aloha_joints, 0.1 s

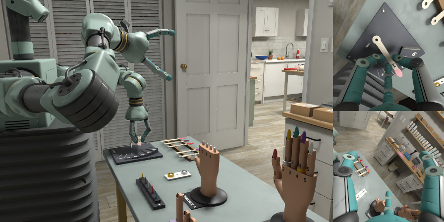R joints 89 58 -47 141 -136 81 -68, 461 -140 1179, 78 56 -29, 61 -78 13, 142, tips 0 -82 147, 71 41 147, -71 41 147. L joints 87 35 -93 122 -129 106 47, 405 128 826, 1 0 -100, 99 -11 1, 15, tips 0 17 147, 13 -8 147, -13 -8 146. Torso joints 273. Base. Camera 295 -1040 1201, 20 96 -21, 98 -21 -3
[1.511, 0.617, -1.616, 2.132, -2.252, 1.852, 0.820, 0.11, 0.000, 0.017, 0.147, 0.013, -0.008, 0.147, -0.013, -0.008, 0.146, 1.553, 1.015, -0.823, 2.462, -2.374, 1.408, -1.192, 1.00, 0.000, -0.082, 0.147, 0.071, 0.041, 0.147, -0.071, 0.041, 0.147, 0.273, 0.000, 0.000, 0.000]

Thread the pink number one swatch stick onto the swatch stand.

[1.527, 0.640, -1.658, 2.240, -2.241, 1.820, 0.661, 0.08, 0.000, 0.015, 0.146, 0.012, -0.006, 0.145, -0.012, -0.006, 0.145, 1.553, 1.015, -0.823, 2.462, -2.375, 1.408, -1.192, 1.00, 0.000, -0.082, 0.147, 0.071, 0.041, 0.147, -0.071, 0.041, 0.147, 0.273, 0.000, 0.000, 0.000]
